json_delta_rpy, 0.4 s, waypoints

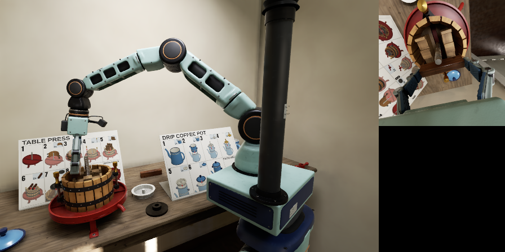R 513 422 209, 3 16 -99, -96 27 2, 119. Base. Camera -274 579 481, 72 -67 -19, -68 -73 -1

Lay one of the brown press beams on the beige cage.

{"arm": {"position": {"x": -2.7, "y": -7.2, "z": -8.6}, "rotation": {"roll": -0.1, "pitch": -0.2, "yaw": -0.5}, "grip": 0.79}}
